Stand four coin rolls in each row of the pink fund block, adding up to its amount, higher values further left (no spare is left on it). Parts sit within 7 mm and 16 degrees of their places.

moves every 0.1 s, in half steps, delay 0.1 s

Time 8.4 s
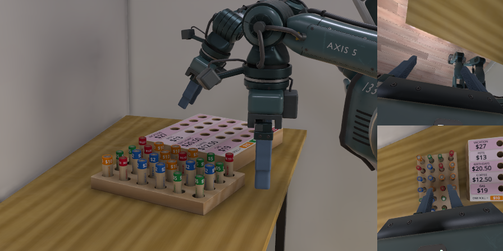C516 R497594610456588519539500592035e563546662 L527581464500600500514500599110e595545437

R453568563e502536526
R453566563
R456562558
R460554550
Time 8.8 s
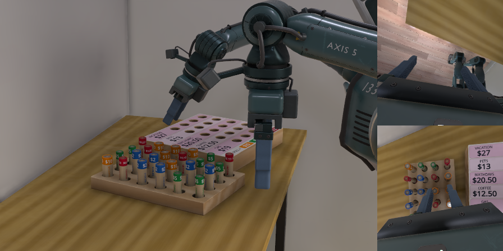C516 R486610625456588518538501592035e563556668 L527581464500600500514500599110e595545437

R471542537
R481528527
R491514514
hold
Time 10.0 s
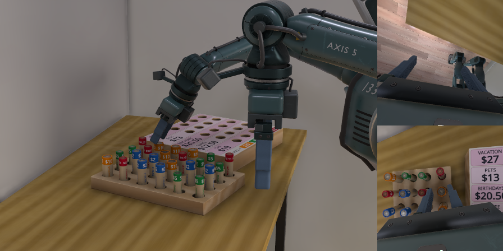C516 R480625633456588518538501592035e561564670 L527581464500600500514500599110e595545437

R502536499e495508496
R502518499
hold
hold
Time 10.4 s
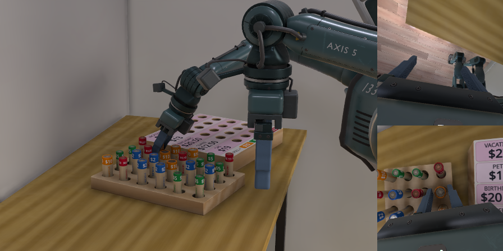C516 R480630633456588518538501592035e560565669 L527581464500600500514500599110e595545437

R498500501500500500464
hold
R500500500
hold
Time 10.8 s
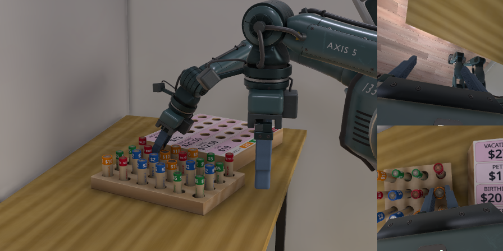C516 R480630633456588518538500592024e561565669 L527581464500600500514500599110e595545437

R502498499
R500482500
R500460500
R500432503
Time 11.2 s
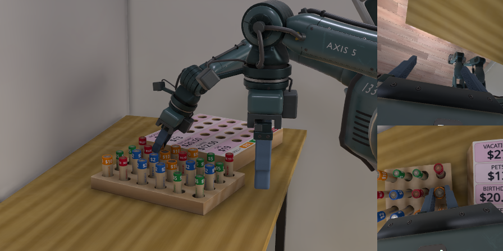C516 R480627633456588518538501592023e561564669 L527581464500600500514500599110e595545437

R503420510500502500500
R505420536500506500500
R510432566502508499500
R513450590500512500500e541488534
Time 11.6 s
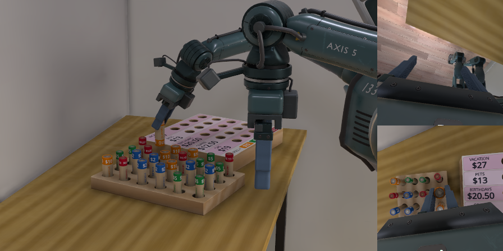C516 R481611640457588519541500591023e566559673 L527581464500600500514500599110e595545437

R516466601501514502500e546492538
R519480604501514502500e545500536
R518488607502514499500e543508533
R518494607500514500500e537512529
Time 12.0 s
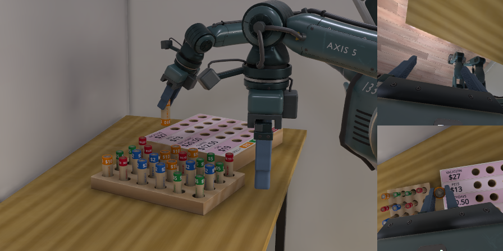C516 R485606662459588523550500587023e575559680 L527581464500600500514500599110e595545437

R518496607500516500500e536514528
R518502607501516502500e534514525
R516512601502514499500e527514519
R513524580502510499500
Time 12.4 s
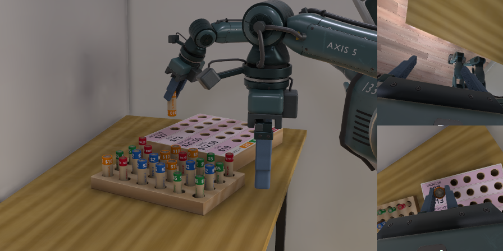C516 R488607684461588528559500581023e582562685 L527581464500600500514500599110e595545437

R510534560500508500500
R506536531
R502528509
R502516499
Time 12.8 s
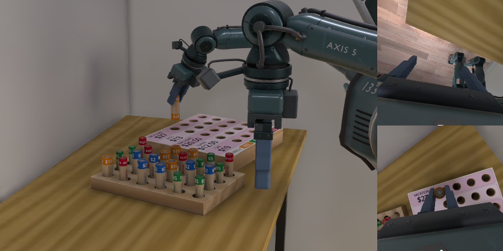C516 R490614692462588529562500579023e584565687 L527581464500600500514500599110e595545437

hold
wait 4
R499498498
hold
R499498498
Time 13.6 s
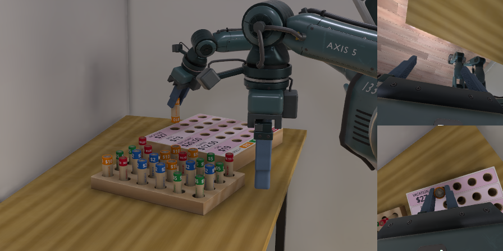C516 R490615692462588529562500579023e584565687 L527581464500600500514500599110e595545437

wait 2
R500506503
R498514504
R498520504
R498520501
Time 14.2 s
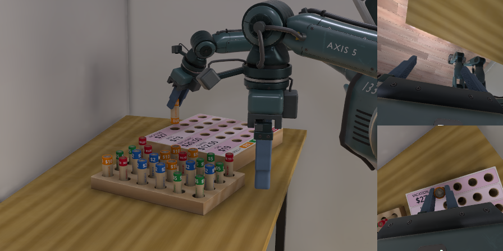C516 R489617692462588529562500579023e584566687 L527581464500600500514500599110e595545437

R500524500
R502532499
R502542499
R500548500
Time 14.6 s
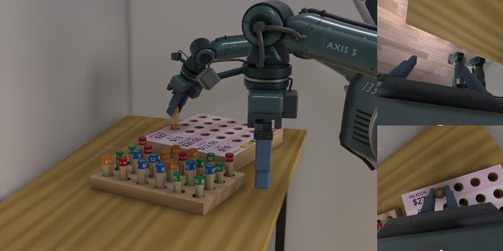C516 R489622692462588529562500579023e584568688 L527581464500600500514500599110e595545437

R500538500e497508500
R500526500e496500498
hold
hold
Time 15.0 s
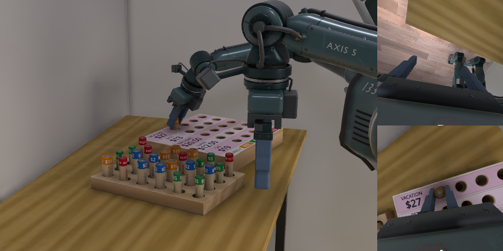C516 R489630692462588529562500579023e583570687 L527581464500600500514500599110e595545437

hold
R500502500500500500512
hold
hold
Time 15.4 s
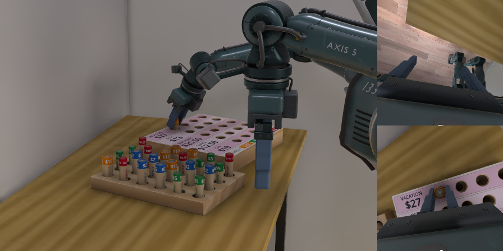C516 R489630692462588529562500579029e583570687 L527581464500600500514500599110e595545437

hold
R502490499
R502472499
R500450493
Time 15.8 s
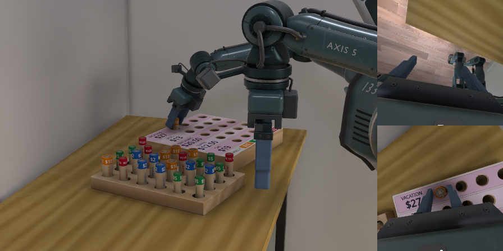C516 R489629692462588529562500579035e583570687 L527581464500600500514500599110e595545437

R499434478500498500500
R499432453500494500500
R502444423500490500500
R502462403500488500500e488474487
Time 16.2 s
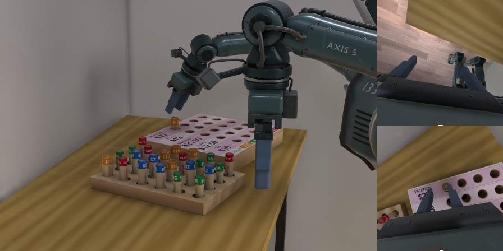C516 R490615683461588528559500581035e583565687 L527581464500600500514500599110e595545437

R501476396500488500500e482474483
R502484393500488500500
R502490390500486500500
R502494390500486500500
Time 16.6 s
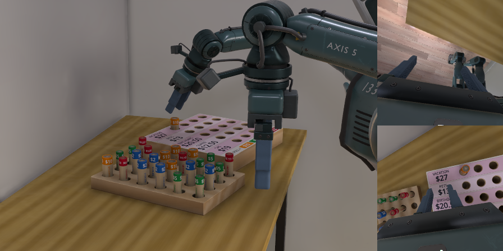C516 R490611663459588525552500585035e580561684 L527581464500600500514500599110e595545437

R502500390500488500500e464480469
R503504392499488498500
R503510392499486498500
R502520403499488498500
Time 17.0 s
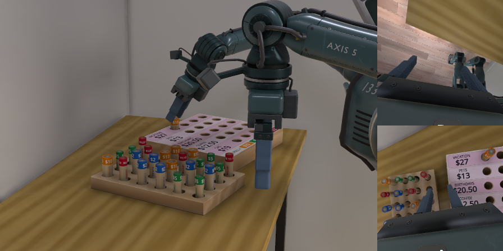C516 R490612638457588521543500590035e570557676 L527581464500600500514500599110e595545437

R502530426500492500500
R502536453498494501500
R501534479
R501526494
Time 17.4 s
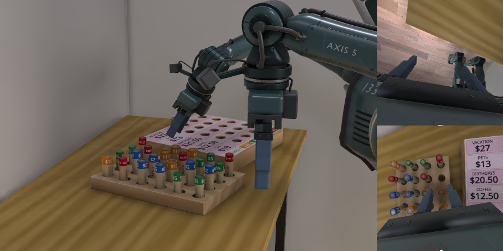C516 R491618627456588518539500592035e565559671 L527581464500600500514500599110e595545437

hold
hold
hold
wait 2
R500518503e499500498
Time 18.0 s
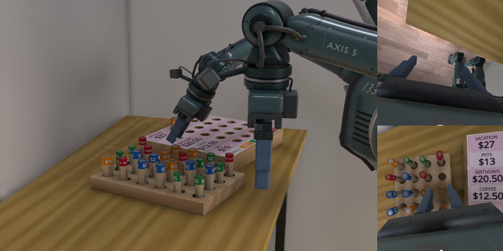C516 R491620626455588518538500592035e564560672 L527581464500600500514500599110e595545437

R500536503
R501548502
R501544502
R500530500
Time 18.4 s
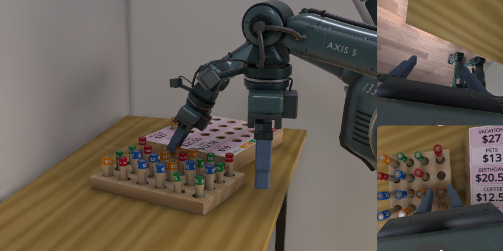C516 R491628627456588518538500592035e563563671 L527581464500600500514500599110e595545437

R500516500
hold
hold
R500500500500500500464
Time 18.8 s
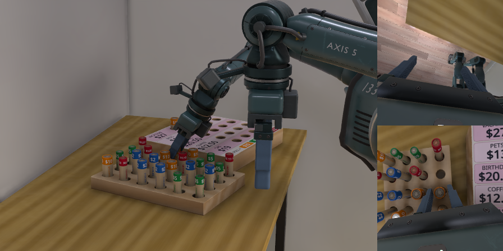C516 R491630627456588518539500592035e563564671 L527581464500600500514500599110e595545437

hold
hold
hold
hold
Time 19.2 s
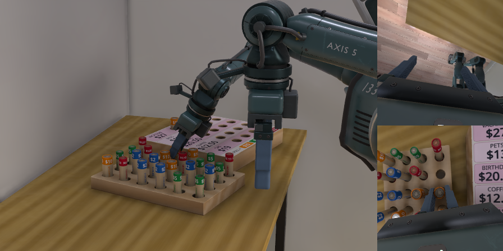C516 R491630627456588518539500592023e563564671 L527581464500600500514500599110e595545437

hold
R500496500
R500478500
R498456501
R499432506
R501418514500502500500
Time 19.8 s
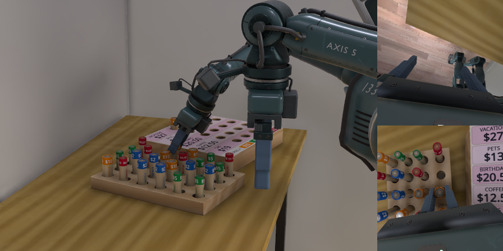C516 R491626627456588518538500592023e564562672 L527581464500600500514500599110e595545437

R504420545500506500500e533468517
R505434579500508500500e546478531
R506454601500510500500
R508470610503512500500
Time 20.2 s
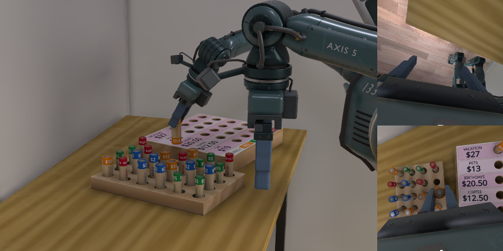C516 R492609639457588520542501591023e573557678 L527581464500600500514500599110e595545437

R507482612503512500500
R507488612500512500500
R507492615500512500500e545512529
R507496615500512500500e541510524
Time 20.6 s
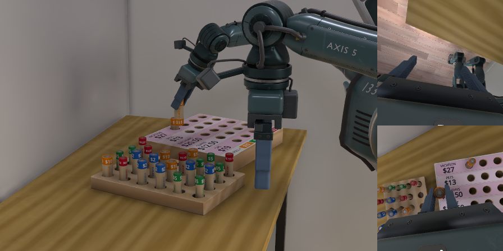C516 R493606659458588523549500587023e581560684 L527581464500600500514500599110e595545437

R509498614503512500500
R509498614503512500500
R507502612500512500500
R507506608500512500500
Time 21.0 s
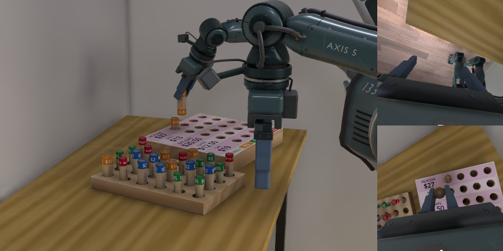C516 R495606686461588527557500582023e589564689 L527581464500600500514500599110e595545437

R506522588500510500500
R504534562501506502500
R503538530e505506504
R503532510e501500502
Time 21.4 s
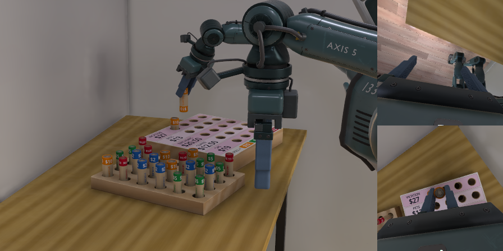C516 R496612703462588529562500579023e592567691 L527581464500600500514500599110e595545437

R502516499e501504502
hold
hold
hold
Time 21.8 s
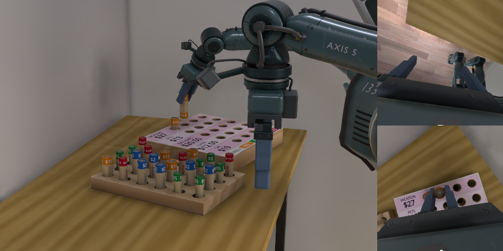C516 R496615703462588530562500579023e592567691 L527581464500600500514500599110e595545437

R500514497
R502530496
R502538499
R501536502
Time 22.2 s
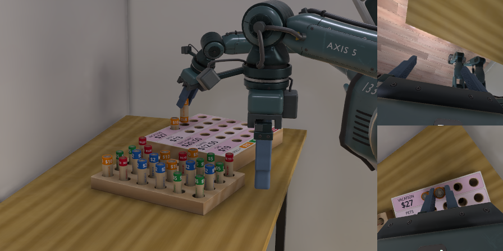C516 R496619703462588530562500579023e592568691 L527581464500600500514500599110e595545437

R502542499
R502546499
R500538500
R502524499
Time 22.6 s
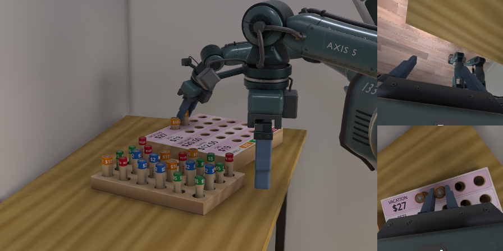C516 R496629703462588530562500579023e591572691 L527581464500600500514500599110e595545437

R502512499
hold
hold
R499502498499500498512
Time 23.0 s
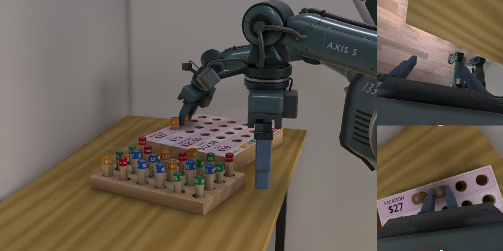C516 R497630703462587530562500579023e591572691 L527581464500600500514500599110e595545437

hold
R500500500
hold
R500496500
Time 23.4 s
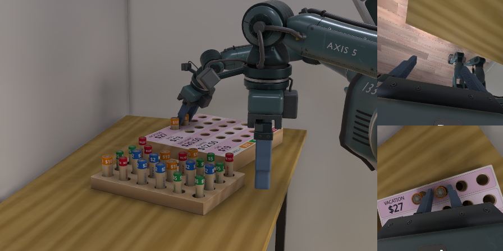C516 R496631703462588529562500579035e591572691 L527581464500600500514500599110e595545437

R500480500
R500458497
R504438485e506474498
R506432468500498500500
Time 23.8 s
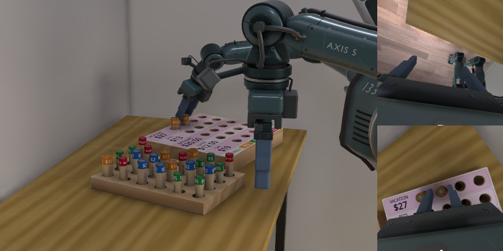C516 R497623702462588529562500579035e592570691 L527581464500600500514500599110e595545437

R510438437500494500500
R515454414500492500494
R518468398500492500500
R519482393500490500500
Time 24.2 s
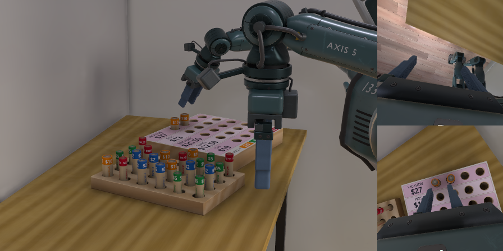C516 R500612685461588528558500582035e593566691 L527581464500600500514500599110e595545437

R518488391500490500500
R519492393499490498500e480478487
R518496391499490498500
R519500390500490500500
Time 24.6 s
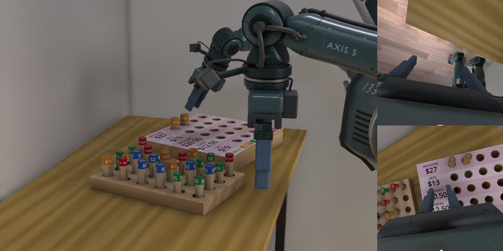C516 R504610663459588525552500586029e589562689 L527581464500600500514500599110e595545437

R519502390499490498500
R521502391499490498500e459476473
R521500391497490500500e455474467
R519502390498490501500e450472460
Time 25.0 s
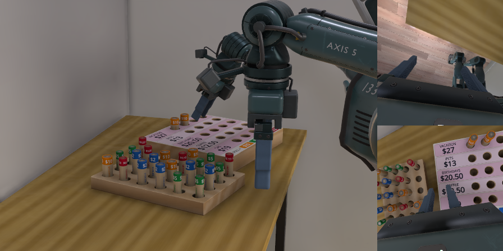C516 R508611639457588522545500589029e581558683 L527581464500600500514500599110e595545437

R519506390500490500500
R519514395499490498500
R516524412499492498500
R513534438
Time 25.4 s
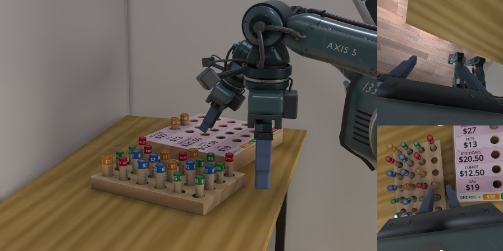C516 R512613618456588519540499592029e569554673 L527581464500600500514500599110e595545437

R507536467498496501500
R502532489
R500518500
hold
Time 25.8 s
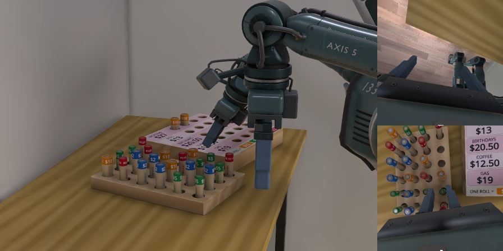C516 R512619614456588518538500592029e566556671 L527581464500600500514500599110e595545437

hold
R500500500
R500504500
R500520500e496502495
R501536502
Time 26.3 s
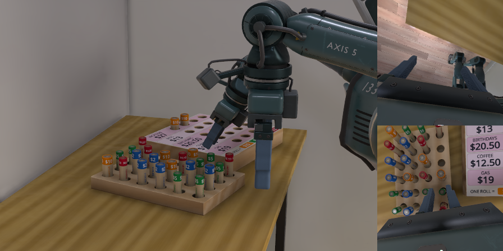C516 R513620614456588518538500592029e565556671 L527581464500600500514500599110e595545437

R501546502
R503546500
R502532499
R500516500
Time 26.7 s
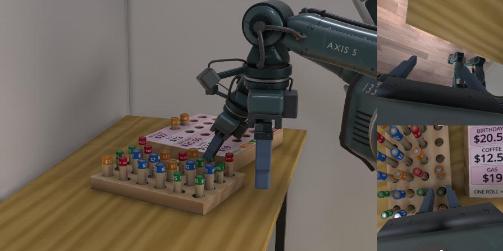C516 R513629614456588518538500592029e563560671 L527581464500600500514500599110e595545437

hold
R500502500
R500500500500500500470
hold
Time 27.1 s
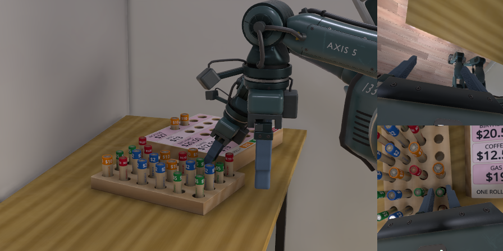C516 R513631614456588518538500592029e563561671 L527581464500600500514500599110e595545437

hold
hold
hold
hold
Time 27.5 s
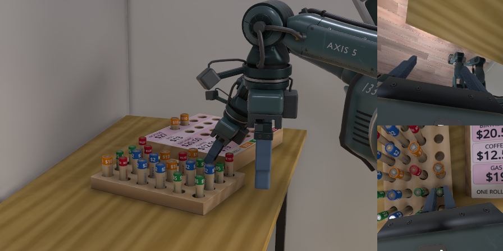C516 R513631614456588518538500592017e563561671 L527581464500600500514500599110e595545437

R500496500
R500478500
R498456501
R499434506
R498420514500502500500
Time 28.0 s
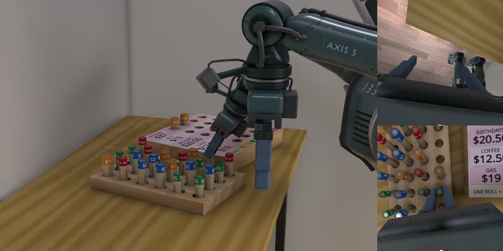C516 R513623615456588518538500592017e566557672 L527581464500600500514500599110e595545437

R494422545502504499500e542470526
R491436577502506499500e557486542
R491456600500508500500e566504550
R491472607500510500500
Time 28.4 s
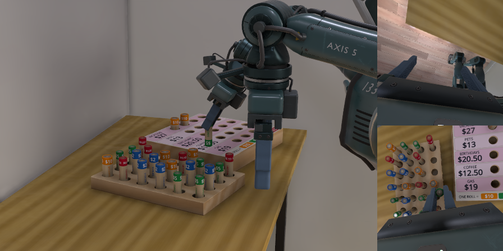C516 R511609628457588520542500591017e577554679 L527581464500600500514500599110e595545437

R489482611500510500500
R487488612501510502500
R489494614503510500500
R490498613503508500500e551522527
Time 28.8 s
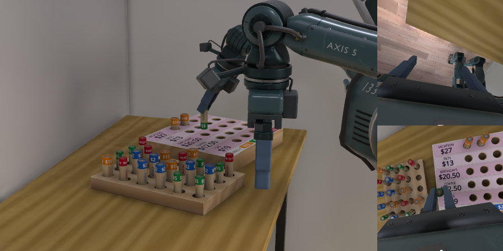C516 R509606652458588523548500588017e589560688 L527581464500600500514500599110e595545437

R489498611500508500500
R489498611500510500500
R490500613500510500500
R490500613503510500500
